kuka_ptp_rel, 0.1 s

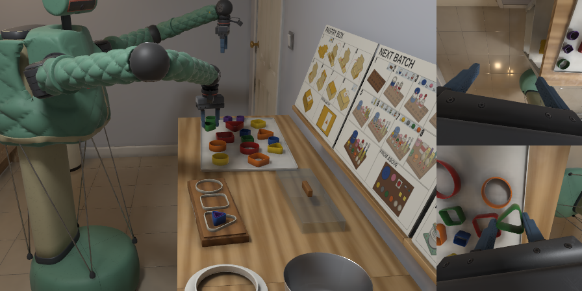R joints 106 30 -110 116 -83 73 -31, 653 -7 103, 0 0 -100, -92 -39 0, 48. L joints 99 82 -78 106 -83 109 -154, 630 608 314, 0 0 -100, 0 -100 0, 110. Torso joints 603. Base. Camera 929 -1704 704, -13 92 -38, 99 14 0

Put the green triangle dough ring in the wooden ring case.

R: PTP_REL {A1 0.13, A2 2.40, A3 -0.38, A4 0.30, A5 -0.25, A6 0.31, A7 -2.04}
R: GRIP(38.5)
